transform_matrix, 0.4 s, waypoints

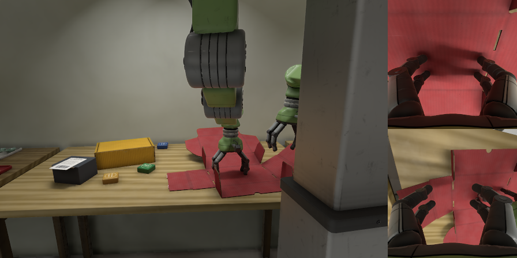R 407 -142 129, 0 14 -99, -1 99 14, 76, tips 18 -46 147, 18 46 147, -18 45 146, -18 -46 147. L 482 42 17, 1 0 -100, 1 100 0, 96, tips 18 55 146, 18 -56 146, -18 -55 146, -18 56 146. Base. Camera -373 316 402, 96 -15 -23, -16 -99 -3
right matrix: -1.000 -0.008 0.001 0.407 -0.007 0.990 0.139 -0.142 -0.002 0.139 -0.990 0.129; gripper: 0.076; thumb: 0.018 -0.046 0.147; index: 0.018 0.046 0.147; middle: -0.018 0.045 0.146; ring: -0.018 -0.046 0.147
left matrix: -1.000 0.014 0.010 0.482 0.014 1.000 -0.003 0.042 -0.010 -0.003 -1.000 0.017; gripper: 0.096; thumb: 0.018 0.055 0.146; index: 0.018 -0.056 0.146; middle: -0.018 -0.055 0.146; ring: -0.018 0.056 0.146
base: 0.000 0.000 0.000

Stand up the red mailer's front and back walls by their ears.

right matrix: -1.000 -0.015 0.000 0.357 -0.015 1.000 0.003 -0.130 0.000 0.003 -1.000 0.079; gripper: 0.075; middle: -0.018 0.045 0.147
left matrix: -1.000 0.013 0.000 0.478 0.013 1.000 0.004 0.044 0.000 0.004 -1.000 0.007; gripper: 0.081; thumb: 0.018 0.055 0.147; index: 0.018 -0.051 0.148; middle: -0.018 -0.055 0.147; ring: -0.018 0.050 0.148
